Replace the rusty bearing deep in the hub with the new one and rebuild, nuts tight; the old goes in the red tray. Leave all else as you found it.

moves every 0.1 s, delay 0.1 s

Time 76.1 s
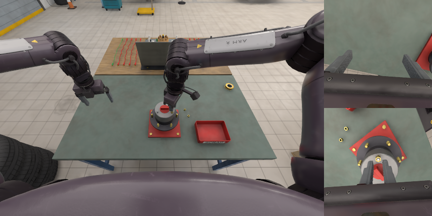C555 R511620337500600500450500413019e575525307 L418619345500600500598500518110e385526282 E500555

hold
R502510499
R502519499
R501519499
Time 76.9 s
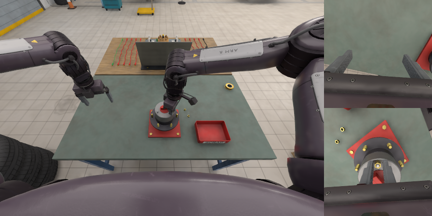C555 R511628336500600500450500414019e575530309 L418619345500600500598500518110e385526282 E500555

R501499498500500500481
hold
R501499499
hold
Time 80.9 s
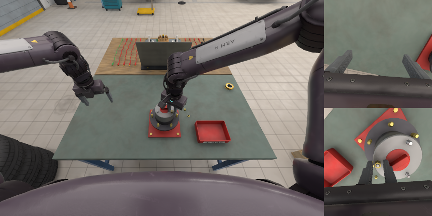C555 R512627337500600500416500554019e564512304 L418619345500600500598500518110e385526283 E500555

R501500498500546500500
R501499499500556500500
R501499499500557500500
R501499499501557500500
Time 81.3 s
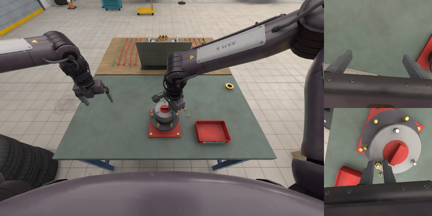C555 R512627336500600500459500591019e568517306 L418619345500600500598500518110e385526283 E500555

R501500499501558500500
R501500499500557500500
R501500499500557500500e504514504
R501499499500557500500
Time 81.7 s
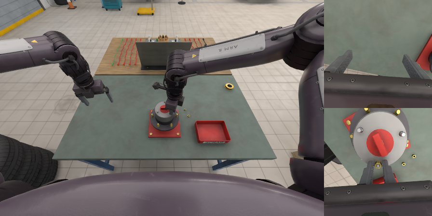C555 R511627337500600500543500590019e572524308 L418619345500600500598500518110e385526283 E500555

R501499499500557500500
R501500499501558499500
R501500498501558499500
R501499498500557500500e500504501
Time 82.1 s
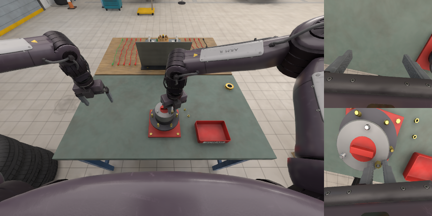C555 R511628337500600500597500524019e575530309 L418619345500600500598500518110e385526282 E500555

R501499499500557500500e499498500
R501499499500557500500e498497500
R500499499500557500500e498502501
R501499499500558500500e498503501
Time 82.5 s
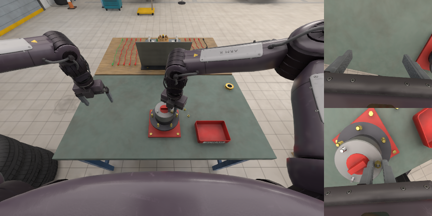C555 R512628337500600500581500442019e575531309 L418619345500600500598500518110e385526282 E500555

R501500499500558500500e498502501
R501499499501557499500e498500501
R501499498500557499500e497500501
R501500498500557500500e497501501
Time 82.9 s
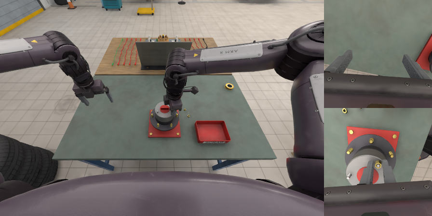C555 R511628337500600500507500400019e575532309 L418619345500600500598500518110e385526282 E500555

R501500499501558500500e500499500
R501499499501558500500e499499500
R501499499500553500481e499499500
R501499499500533500500
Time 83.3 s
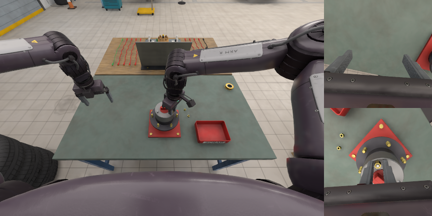C555 R512628337500600500428500430019e575531309 L418619345500600500598500518110e385526283 E500555

R501500499500512500500
hold
hold
hold
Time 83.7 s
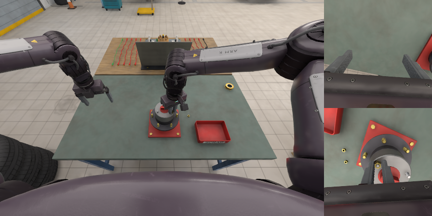C555 R512628337500600500411500455013e575531309 L418619345500600500598500518110e385526282 E500555

R501499499500496500500
R501499499500476500500
R501499499500454501500e493490499
R501499499500444501500
